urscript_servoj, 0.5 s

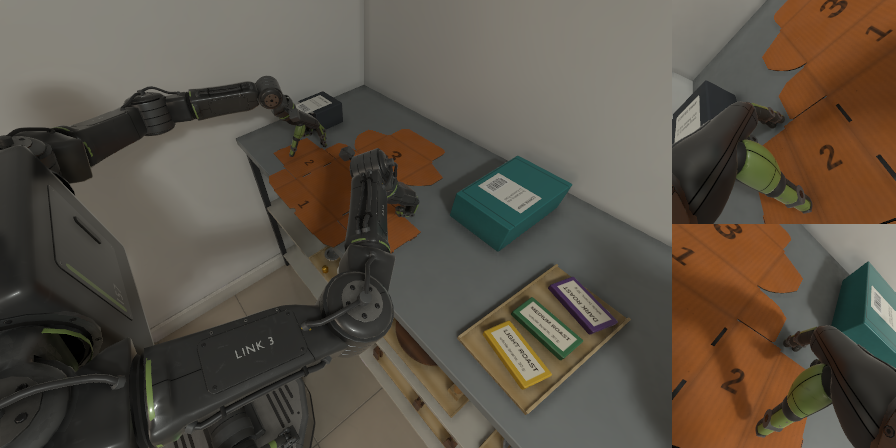R joints 72 11 -75 62 46 -72 53, 629 -34 841, -12 1 -99, 99 -1 -12, 96, tips 15 -12 123, 23 106 124, 5 109 125, -10 40 66, -21 39 59. L joints 70 46 -72 65 66 -58 19, 628 356 841, -12 1 -99, -99 1 12, 96, tips 15 12 123, 23 -106 124, 5 -108 125, -10 -40 66, -21 -39 60. Torso joints 384. Base. Camera 249 -404 1428, 34 56 -75, 81 -58 -7
servoj([1.2567, 0.1870, -1.3161, 1.0866, 0.7989, -1.2577, 0.9311]) # right
rq_move(0) # right
set_thumb([0.015, -0.012, 0.123]) # right
set_index([0.023, 0.106, 0.124]) # right
set_middle([0.005, 0.109, 0.125]) # right
set_ring([-0.010, 0.040, 0.066]) # right
set_little([-0.021, 0.039, 0.059]) # right
servoj([1.2242, 0.8109, -1.2634, 1.1354, 1.1595, -1.0132, 0.3382]) # left
rq_move(0) # left
set_thumb([0.015, 0.012, 0.123]) # left
set_index([0.023, -0.106, 0.124]) # left
set_middle([0.005, -0.108, 0.125]) # left
set_ring([-0.010, -0.040, 0.066]) # left
set_little([-0.021, -0.039, 0.060]) # left
set_torso([0.384])
set_base([0.000, 0.000, 0.0000])

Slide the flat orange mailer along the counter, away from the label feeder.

servoj([1.1961, 0.4075, -1.3125, 1.4816, 0.7914, -1.3734, 1.0467]) # right
set_index([0.024, 0.106, 0.124]) # right
set_middle([0.007, 0.105, 0.126]) # right
set_little([-0.021, 0.039, 0.060]) # right
servoj([1.1681, 0.9329, -1.2773, 1.5331, 1.0354, -1.0991, 0.6401]) # left
set_index([0.024, -0.106, 0.124]) # left
set_middle([0.007, -0.106, 0.126]) # left
set_ring([-0.010, -0.040, 0.067]) # left
set_base([0.000, 0.000, -0.0004])
